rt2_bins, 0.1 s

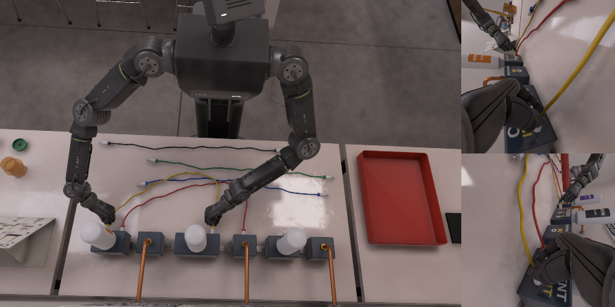R 467 -419 39, 60 0 -80, 1 100 0, 0, tips 14 31 104, 14 46 105, 5 37 61, -8 34 54, -18 33 49. L 456 -4 40, 61 2 -79, -3 100 0, 0, tips 13 -31 104, 13 -48 105, 5 -37 62, -8 -34 55, -18 -33 50. Base. Camera 723 -5 1381, -40 4 -92, -3 100 6

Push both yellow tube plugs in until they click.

0 129 128 128 128 128 128 255 128 128 128 128 128 128 128 128 127 128 128 127 128 128 128 131 128 128 128 128 128 253 129 122 125 129 134 124 128 128 127 128 128 128 128 128 127 128 128 128
